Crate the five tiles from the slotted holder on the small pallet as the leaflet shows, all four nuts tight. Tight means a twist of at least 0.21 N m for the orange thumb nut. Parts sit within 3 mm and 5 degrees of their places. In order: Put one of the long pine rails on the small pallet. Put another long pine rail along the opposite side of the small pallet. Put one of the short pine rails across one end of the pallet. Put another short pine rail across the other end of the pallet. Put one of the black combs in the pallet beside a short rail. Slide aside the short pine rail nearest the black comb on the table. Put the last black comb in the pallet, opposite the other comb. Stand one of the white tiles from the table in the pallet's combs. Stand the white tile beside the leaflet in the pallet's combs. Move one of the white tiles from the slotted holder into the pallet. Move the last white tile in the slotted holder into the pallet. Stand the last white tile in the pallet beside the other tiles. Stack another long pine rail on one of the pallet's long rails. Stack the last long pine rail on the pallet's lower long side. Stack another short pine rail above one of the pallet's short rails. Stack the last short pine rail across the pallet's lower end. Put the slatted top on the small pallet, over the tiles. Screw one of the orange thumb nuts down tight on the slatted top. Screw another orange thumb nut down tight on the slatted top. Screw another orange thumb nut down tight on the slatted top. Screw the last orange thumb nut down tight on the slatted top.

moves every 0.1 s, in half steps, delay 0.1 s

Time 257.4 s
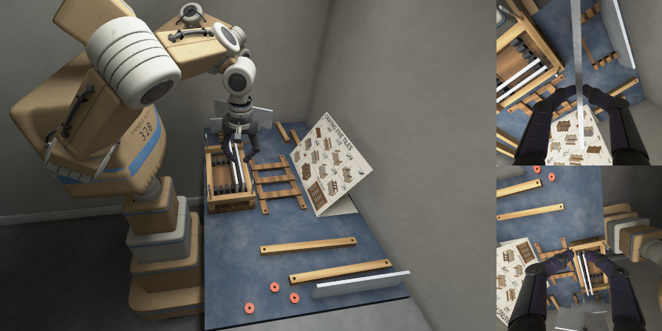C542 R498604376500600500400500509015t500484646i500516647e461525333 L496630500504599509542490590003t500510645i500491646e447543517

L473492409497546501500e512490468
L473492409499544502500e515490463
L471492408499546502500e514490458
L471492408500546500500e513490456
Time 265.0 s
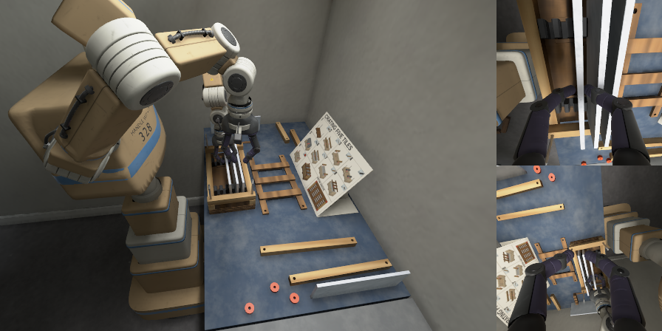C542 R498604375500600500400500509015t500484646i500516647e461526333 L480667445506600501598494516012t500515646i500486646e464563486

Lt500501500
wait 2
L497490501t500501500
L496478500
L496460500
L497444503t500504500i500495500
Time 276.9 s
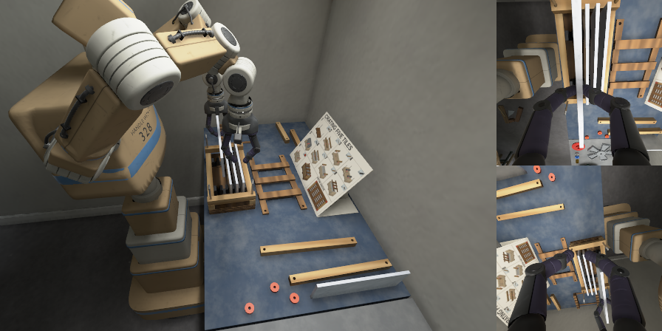C542 R498604375500600500400500509015t500484646i500516647e461525333 L475629444501600500599499516003t500511645i500491646e453538491

L497494501
hold
L497494501
L497502503
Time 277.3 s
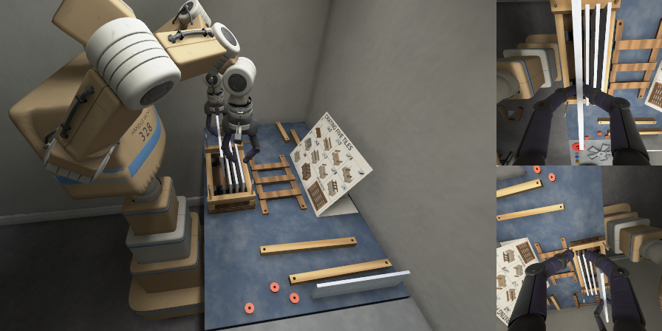C542 R498604375500600500400500509015t500484646i500516647e461525333 L475630444501600500599499516003t500511645i500491646e454538491

L497516503
L497536503499500502500
L497552503
L497560503497500501500
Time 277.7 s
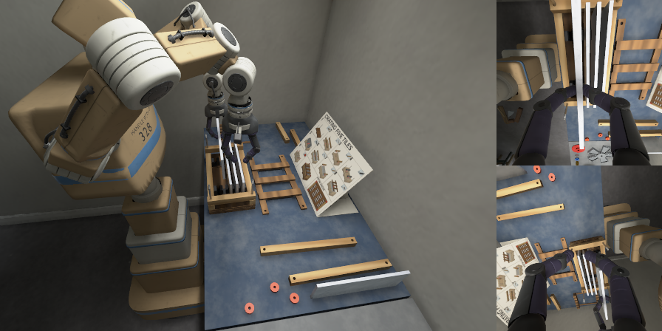C542 R498604375500600500400500509015t500484646i500516647e461525333 L474636445500600500599500516003t500511645i500491646e456544491

L497564501
L497562503
L495562502497500501500e517544492
L496552500e513538495
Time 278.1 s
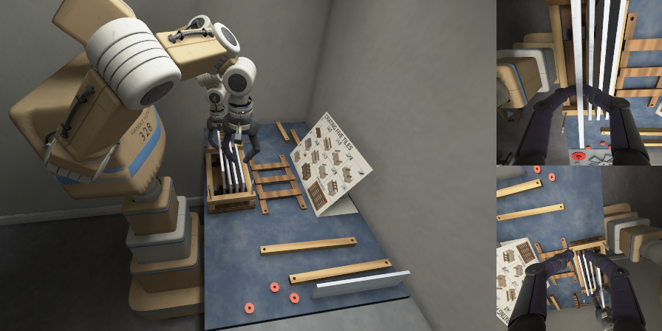C542 R498604375500600500400500509015t500484646i500516647e461525333 L474650445499600499599501516003t500511645i500491646e461553490

L497538501e510530498
L497518501e505518498
L497502501e502506501
hold
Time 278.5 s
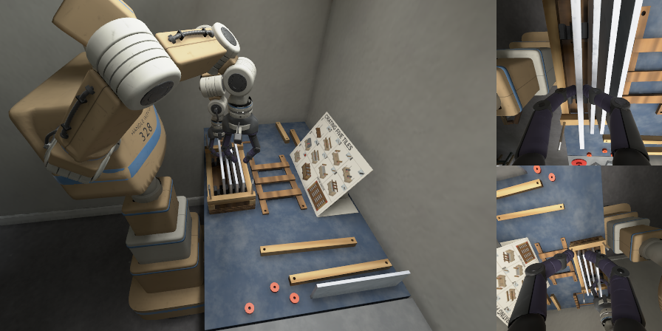C542 R498604375500600500400500509015t500484646i500516647e461525333 L474659445498600498599502516003t500511645i500491646e462558490

hold
hold
L497494501
L497498501
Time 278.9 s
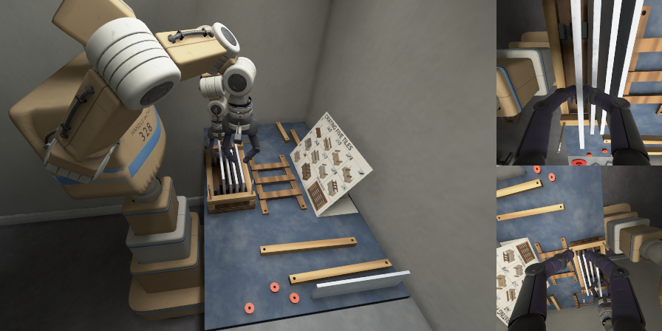C542 R498604375500600500400500509015t500484646i500516647e461525333 L474659445498600498599502516003t500511645i500491646e462558490

L498502499
L498502499
L498502499
L497502501
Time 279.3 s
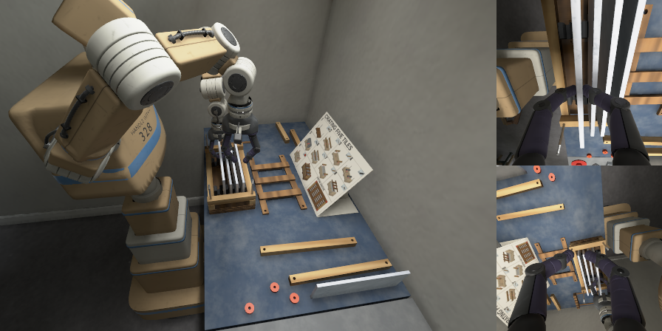C542 R498604375500600500400500509015t500484646i500516647e461525333 L474660445498600498599502516003t500511645i500491646e463559490

L497502501
L497502501
L497500501
hold
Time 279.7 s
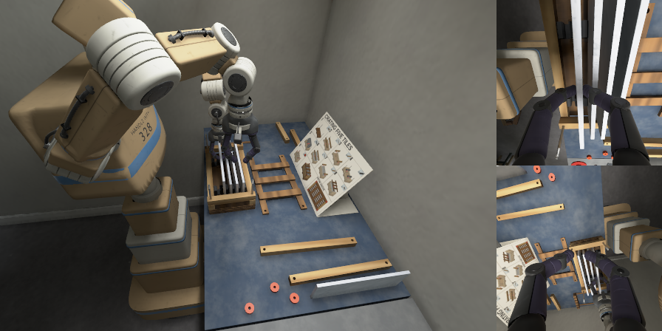C542 R498604375500600500400500509015t500484646i500516647e461525333 L474662445498600498599502516003t500511645i500491646e463561489

L497494501
hold
hold
L494500499502500496500
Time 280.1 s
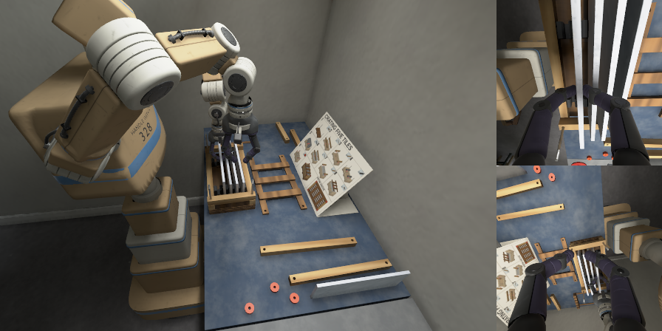C542 R498604375500600500400500509015t500484646i500516647e461525333 L474663445498600498599502516003t500511645i500491646e463561489

L492506499501500494500
L492510499501500494500
L494508499501500494500
L495508502
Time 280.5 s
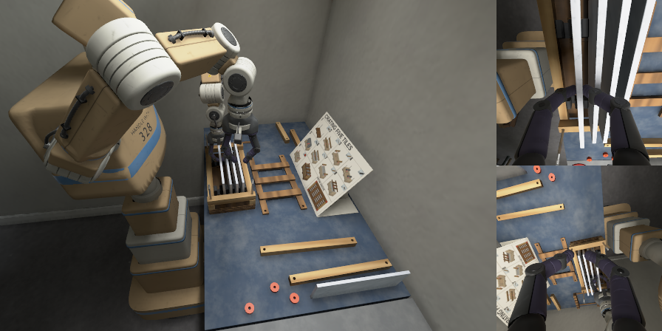C542 R498604375500600500400500509015t500484646i500516647e461525333 L474665445502600498599498516003t500511645i500491646e464563488

L497506503
hold
L497498501
hold
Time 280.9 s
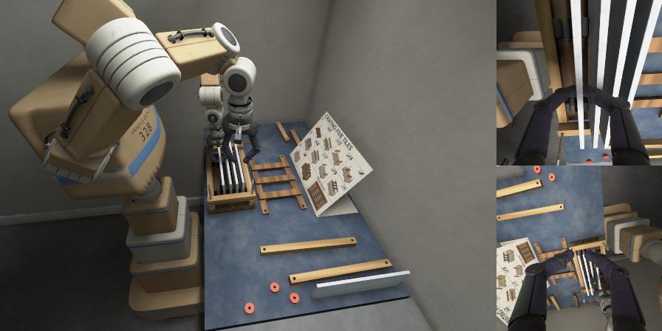C542 R498604375500600500400500509015t500484646i500516647e461525333 L474667445503600499599497516003t500511645i500491646e464564488

hold
L497492501
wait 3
L497498501t500478488i500531480
Lt500491496i500514494
Lt500501500i500499500
Lt500503500i500497500
Lt500503500i500497500
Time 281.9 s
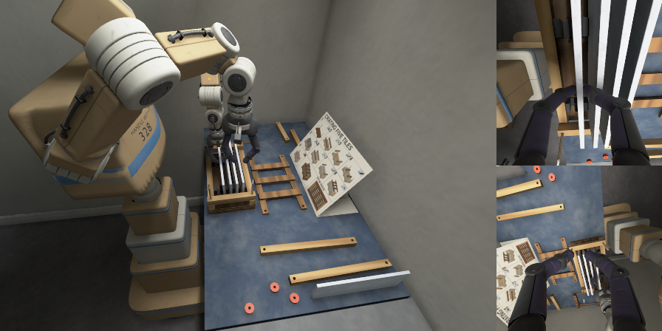C542 R498604375500600500400500509015t500484646i500516647e461525333 L473667445503600499599497516007t500513645i500489646e464564488

hold
hold
hold
E494500
E474500
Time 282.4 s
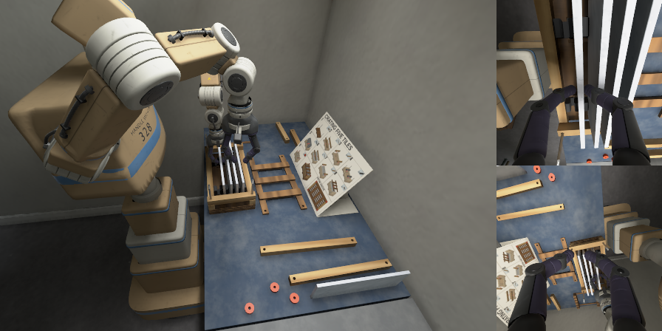C542 R498604375500600500400500509015t500484646i500516647e461526333 L473667445503600499599497516011t500515645i500487646e464564488

E446500
E424500
Lt500501500 E423500
E443500
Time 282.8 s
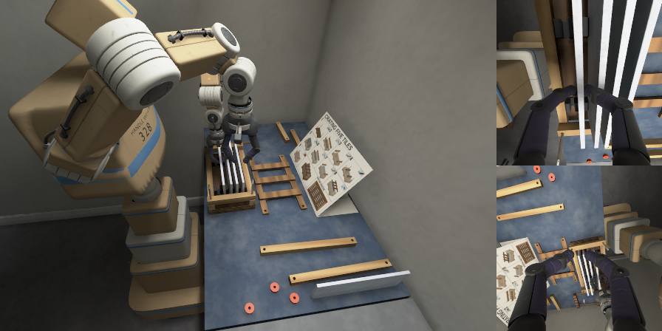C542 R498604375500600500400500509015t500484646i500516647e461526333 L474667445503600499599497516011t500515645i500487646e464564488

hold
hold
hold
hold
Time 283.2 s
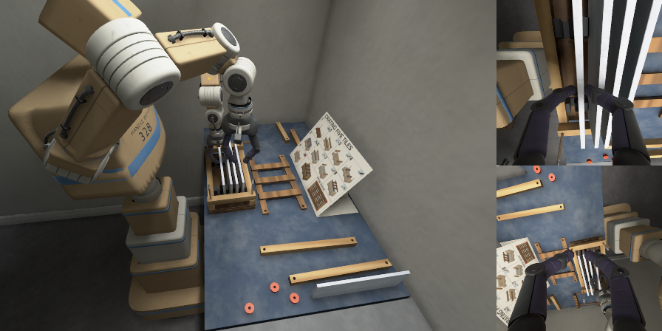C542 R498604375500600500400500509015t500484646i500516647e461526333 L474667445503600499599497516011t500515645i500487646e464564488

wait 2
L498480502t500501500
L496458502
L496432502
L498414504t500499500i500498500
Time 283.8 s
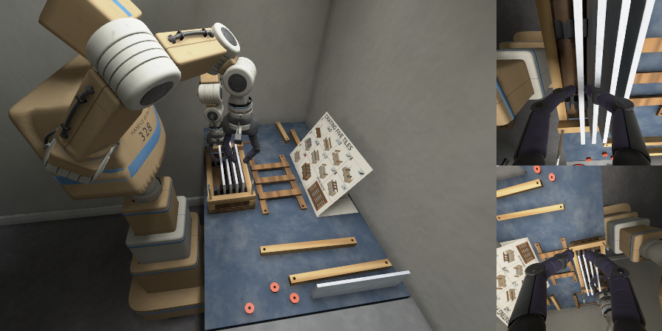C542 R498604375500600500400500509015t500484646i500516647e461525333 L473662445503600499599497516012t500516645i500487646e462559490

L503406516
L508406531t500500501i500498500
L515404549502500502500e463436544
L518404561502500504500i500499500e459438548
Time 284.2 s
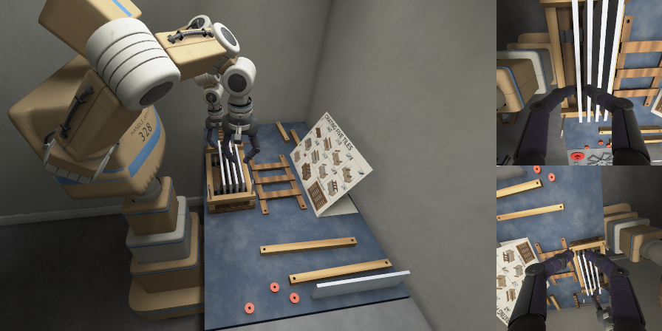C542 R498604375500600500400500509015t500484646i500516647e461526333 L475643449504600498599497516013t500515646i500485646e456545497

L520404567e455444549
L520404569
L520404569502500502500
L522402569502500504500
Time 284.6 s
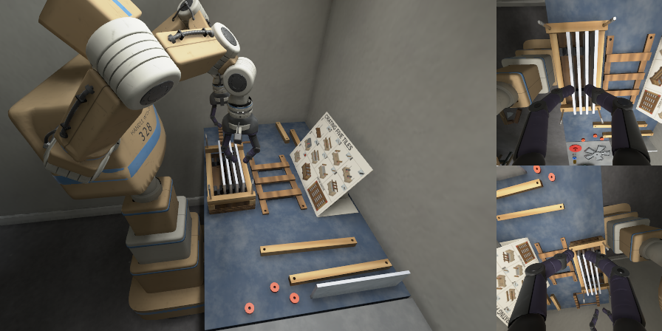C542 R498604375500600500400500509015t500484646i500516647e461525333 L480623463502600499599498516014t500516646i500485646e446534507

L522404569
L520408563502498502500e457450489
L512442539e471462478
L503474514
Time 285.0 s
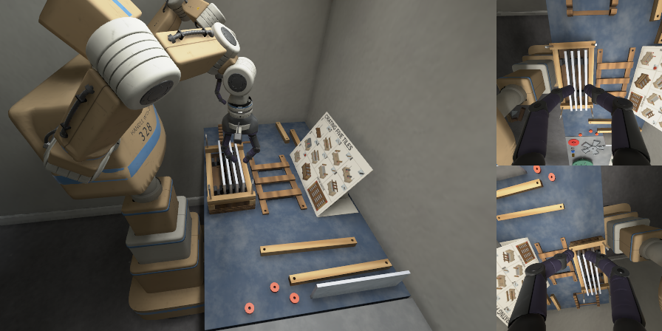C542 R498604376500600500400500509015t500484646i500516647e461526333 L484605476500600499599500517014t500516646i500485646e437525508

hold
hold
hold
hold
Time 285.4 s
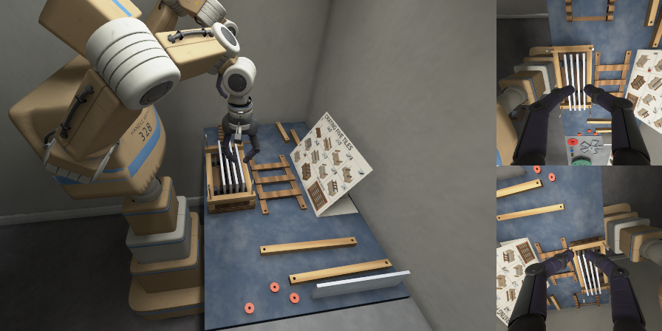C542 R498604375500600500400500509015t500484646i500516647e461526333 L484604477500600500599500517014t500516646i500485646e437525508

hold
L498500500
hold
hold
hold
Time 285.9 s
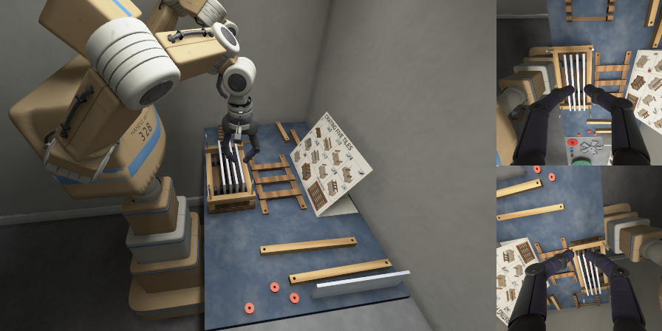C542 R498604375500600500400500509015t500484646i500516647e461526333 L485604477500600500599500517014t500516646i500485646e437525508

B500499501
B503493506
B508481517
B515467529
B520455539
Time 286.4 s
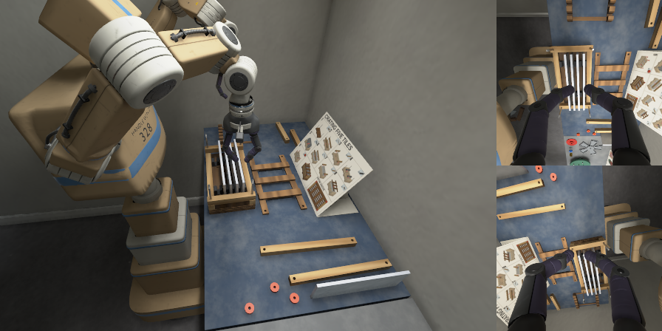C542 R501603375500600500400500506015t500484646i500516647e469526329 L485604476500600499598500520014t500516646i500485646e437525502

B524448546
B525445549
B526444550
B524447546
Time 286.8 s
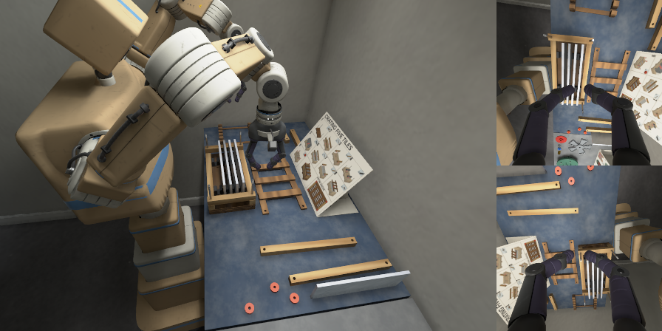C542 R519604368500600500400500493015t500484646i500516647e493526320 L490604467500600500595500532014t500516646i500485646e438525487

B520456538
B514469527
B508482516
hold
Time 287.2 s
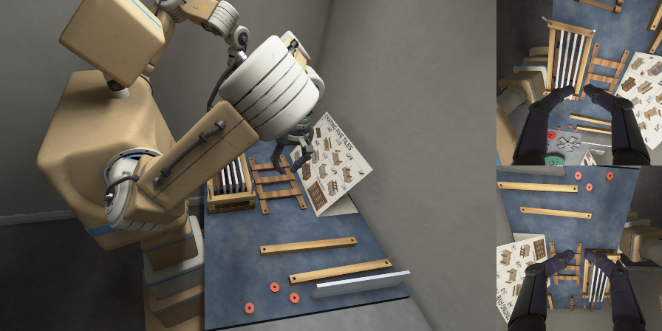C542 R533604365499600500401500483015t500484646i500516647e508525316 L494604460500600500591500541014t500516646i500485646e439525478

hold
hold
hold
hold
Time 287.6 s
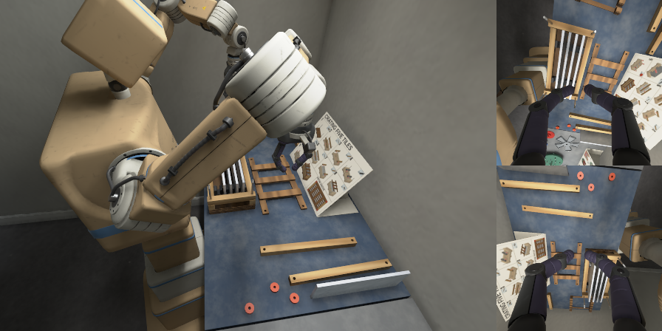C542 R532603366500600500402500483015t500484646i500516647e509526316 L493604461500600500591500542014t500516646i500485646e440525478

hold
hold
hold
hold
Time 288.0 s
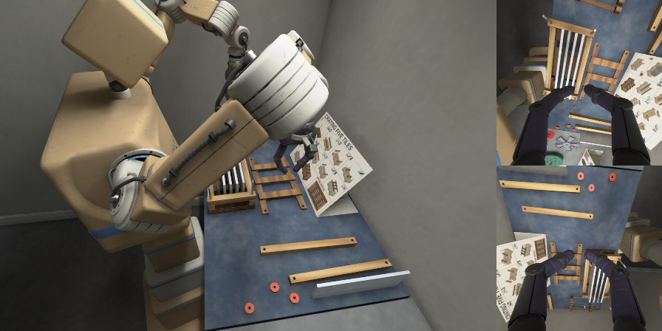C542 R533604366500600500402500483015t500484646i500516647e509526316 L493604461500600500591500542014t500516646i500485646e440525478

hold
R513512487503512499500t500497500i500503500
R530530474505524497500
R548550457509538499500t500497500
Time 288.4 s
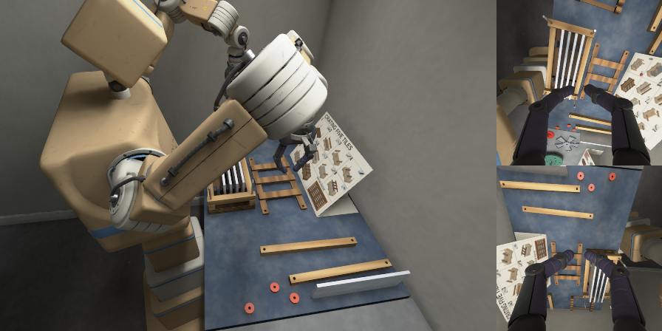C542 R535606365500600501401500488018t500482646i500517647e511528313 L493604461500600500591500542014t500516646i500485646e440525478

R562564447511548498500
R569570441512554496500
R571572440512558496500
R570572442512558496500
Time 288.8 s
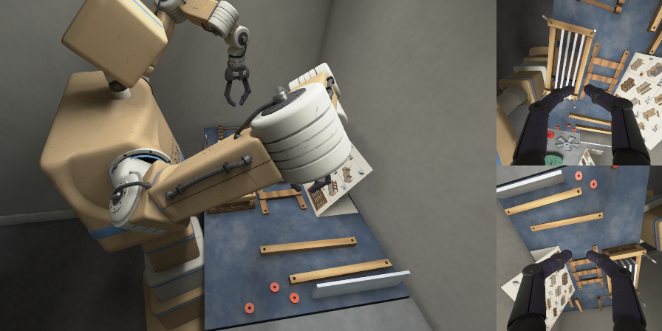C542 R548619355503600508402501522021t500480646i500519647e518539301 L493604461500600500591500542014t500516646i500485646e440525478

R569570445513556494500
R570572442511556491500
R572570442510556491500e519568464
R569570445510556491500e517574468
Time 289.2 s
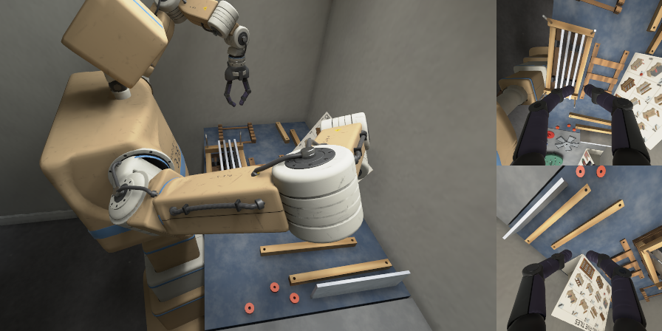C542 R563634343511599513419501558022t500480646i500519647e522552292 L493604461500600500591500542014t500516646i500485646e440525478

R569570445508556488500e514568477
R570570443506558487500
R569568447506556487500
R570568450507556485500
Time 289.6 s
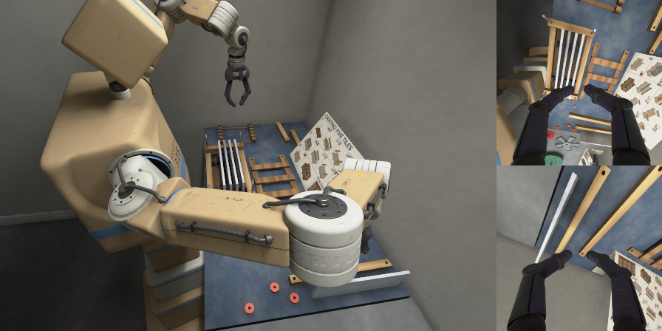C542 R578649331522597512448501586022t500480646i500519647e524564289 L494604461500600500591500542014t500516646i500485646e440525478

R568566449505556485500
R557556456504546487500
R539538471503532491500
R522518486502518494500
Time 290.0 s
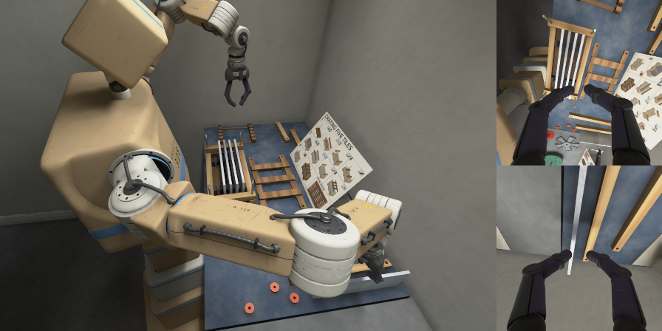C542 R591663321532595506481501598022t500480646i500519647e526574291 L494604461500600500591500542014t500516646i500485646e440525478

hold
hold
hold
hold
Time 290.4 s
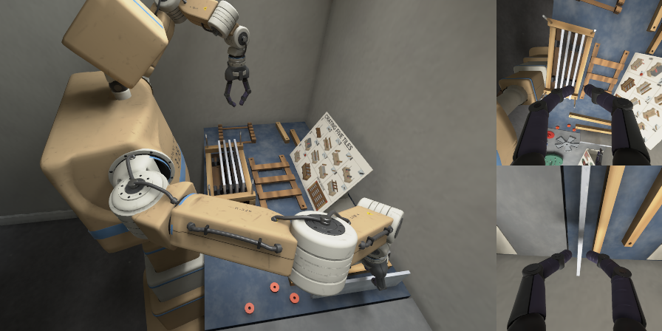C542 R593664320534594505486500599022t500480646i500519647e527575291 L493604461500600500591500542014t500516646i500485646e440525478

hold
hold
R497496503
R496494505
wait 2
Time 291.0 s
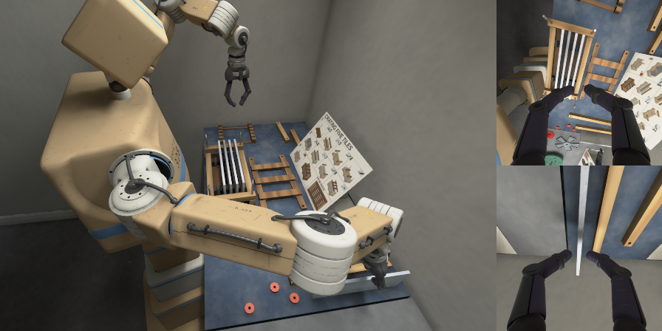C542 R593664320534594505486500599022t500480646i500519647e527574291 L493604461500600500591500542014t500516646i500485646e440525478

hold
R495518503
R495540503500502500500
R495548503
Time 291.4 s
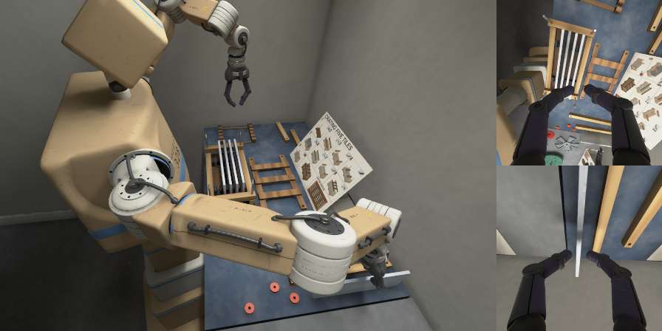C542 R593668321534594505486500599022t500480646i500519647e527577293 L493604461500600500591500542014t500516646i500485646e440525478

R496542501
R496530501501500498500
R496520501
R496510501
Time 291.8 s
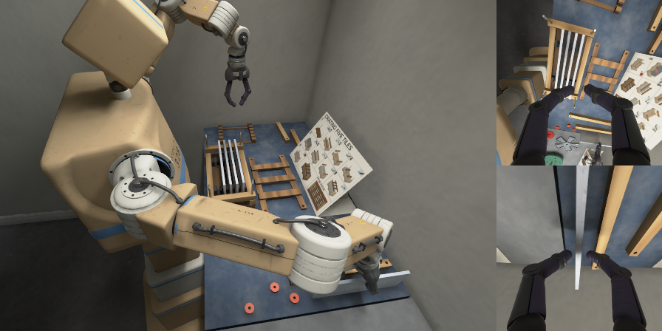C542 R593676321534594505487500599022t500480646i500519647e527582294 L494604461500600500591500542014t500516646i500485646e440525478

hold
hold
Rt500505500i500494500
hold
Rt500505500i500494500
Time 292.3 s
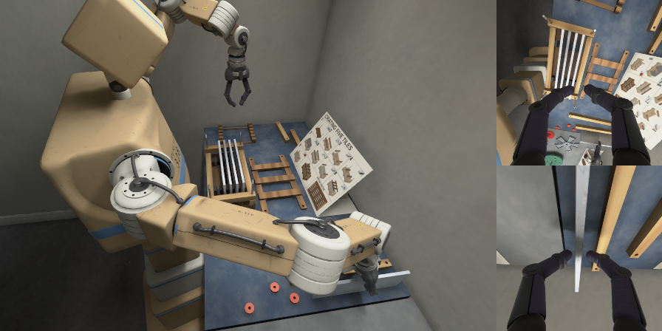C542 R593677321534594505487500599017t500483646i500516647e527582294 L493604461500600500591500542014t500516646i500485646e440525478

Rt500505500i500493499
Rt500505500i500494499
Rt500501500i500494500
Rt500506497i500492496
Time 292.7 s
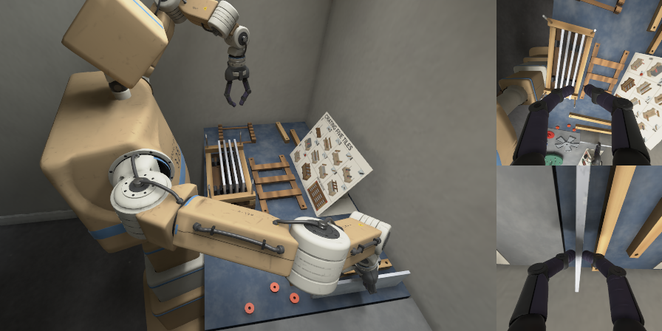C542 R593677321534594505487500599007t500487647i500510648e527582294 L493604461500600500591500542014t500516646i500485646e440525478

Rt500516492i500477488
Rt500525486i500466477
Rt500527485i500464475
Ri500464475
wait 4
R496492501
hold
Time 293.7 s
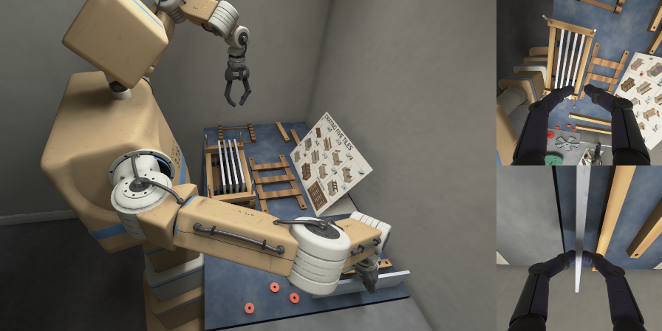C542 R593677321534594505487500599003t500489645i500509646e527582294 L494604461500600500591500542014t500516646i500485646e440525478

hold
R496484501
R496472501
R497456501
R496444501
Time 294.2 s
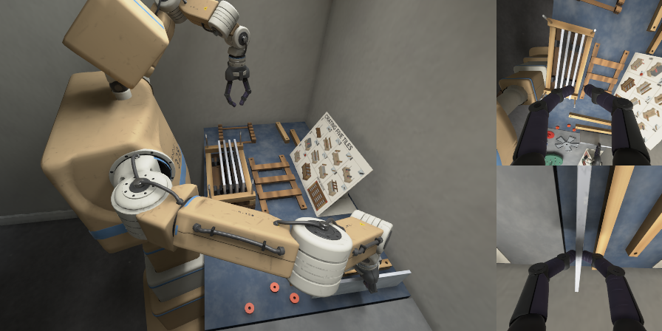C542 R593674321534594505487500599003t500489645i500509646e527580293 L494604460500600500591500542014t500516646i500485646e440525478

R496428501e497458495
R495424503
R496424501
R496426501
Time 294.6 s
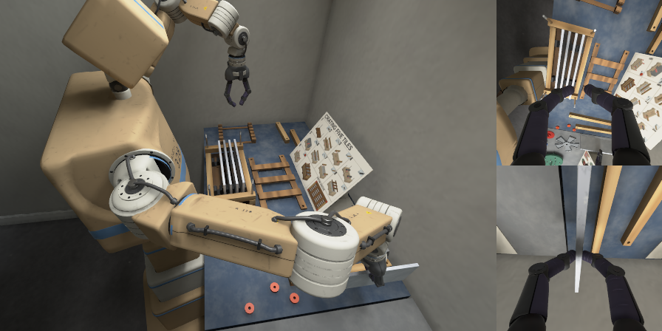C542 R593661321534594505487500599003t500489645i500509646e526572290 L493604461500600500591500542014t500516646i500485646e440525478

R497426501
R497426501
R495428503
R495426503
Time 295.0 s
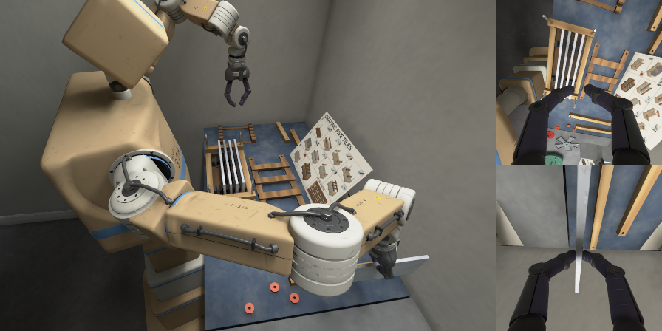C542 R593647320534594505487500599003t500489645i500509646e525565289 L494604461500600500591500542014t500516646i500485646e440525478

R496426501
R494428500
R485432501
R472440501e491470497
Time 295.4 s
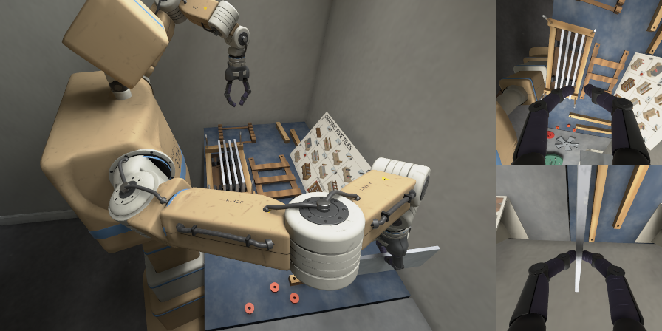C542 R592634320534594505487500599003t500489645i500509646e523559288 L494604461500600500591500542014t500516646i500485646e440525478

R451456500e484476478
R433474498e481488464
R436488497e482498465
R448494499e487500477
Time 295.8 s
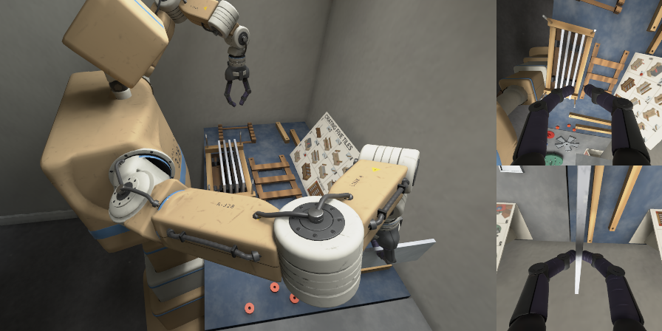C542 R582629320535594505487500599003t500489645i500509646e519556280 L493604460500600500591500542014t500516646i500485646e440525478

R466494501e493498489
Re500500500
hold
hold
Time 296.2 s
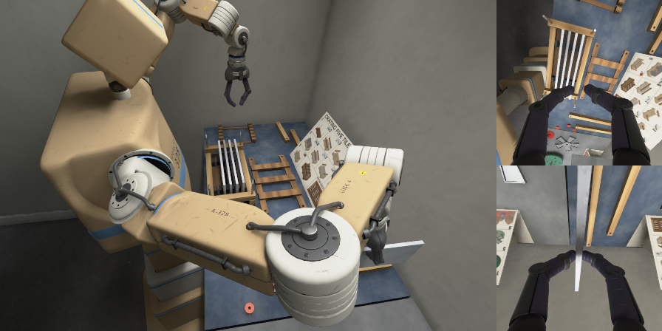C542 R578629320534594505487500599003t500489645i500509646e518557278 L494604461500600500591500542014t500516646i500485646e440525478

hold
hold
R496492501
R496494501
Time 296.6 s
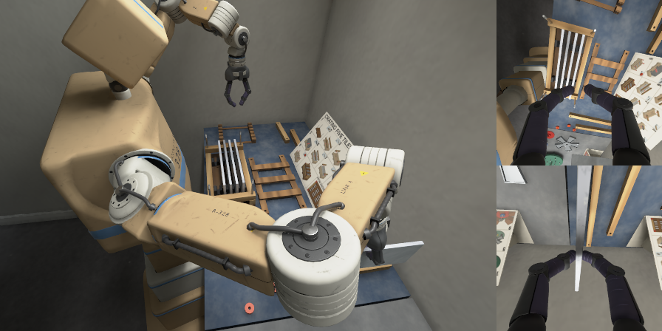C542 R578629320534594505487500599003t500489645i500509646e518557278 L493604460500600500591500542014t500516646i500485646e440525478

hold
hold
hold
B499503503
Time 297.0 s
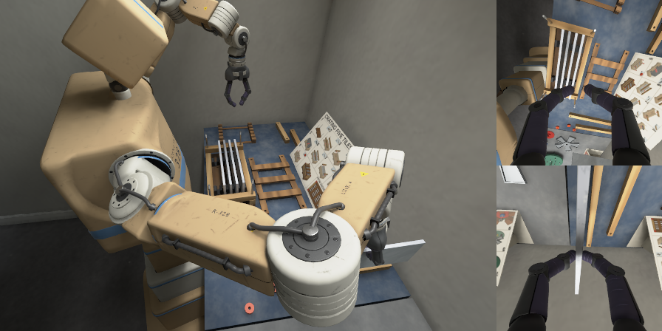C542 R578630320534594505487500599003t500489645i500509646e518557278 L494604461500600500591500542014t500516646i500485646e440525478

B496513513
B492527527
B487540539
B484549548
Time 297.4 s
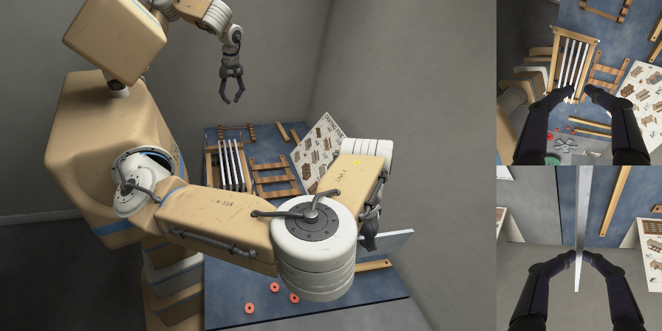C542 R575630338534594507480500598003t500489645i500509646e517556293 L482604472500600500588500548014t500516646i500485646e425525488

B482553552
B482554554
B484549549
B487539539
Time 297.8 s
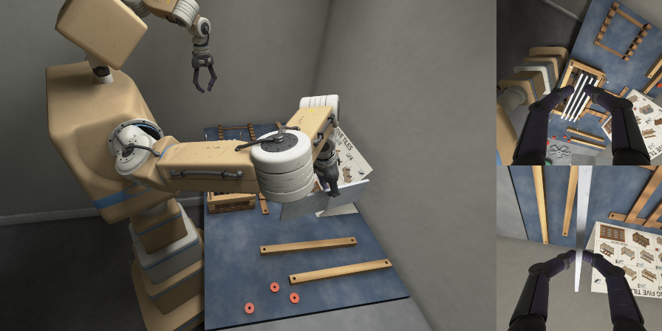C542 R563629377533594512466500594003t500489645i500509646e513557323 L451604497500600500580500560014t500516646i500485646e395525502

B491527526
B496513513
hold
hold
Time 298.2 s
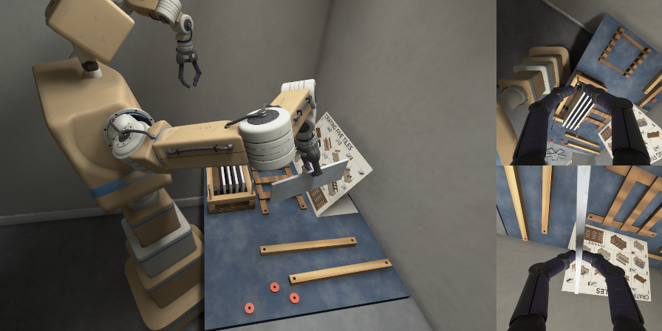C542 R558630389532594513462500592003t500489645i500509646e511557333 L440604503500600500577500564014t500516646i500485646e385525505

hold
hold
hold
hold
